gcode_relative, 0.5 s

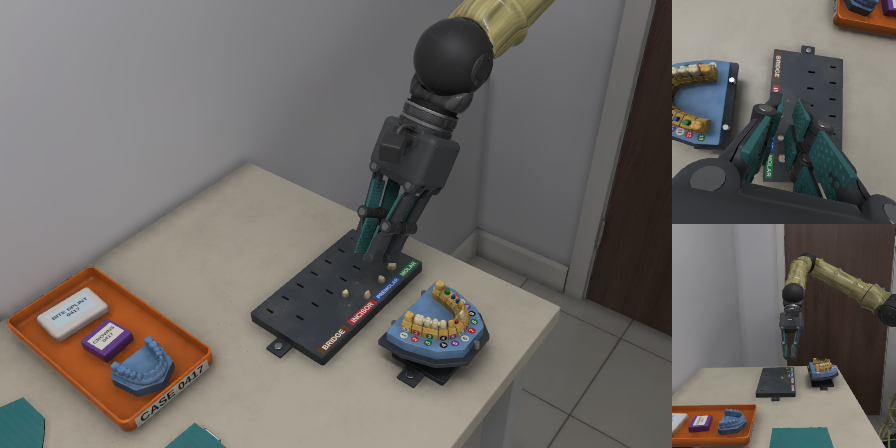R 687 -268 93, 39 36 -85, 66 -75 -2, 14. Base. Camera 687 355 635, 6 -77 -63, -100 -3 -6

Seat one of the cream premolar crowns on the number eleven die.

G91 G1 X1.7 Y-9.0 Z-32.3 A0.8 B-2.3 C9.2 S13.5
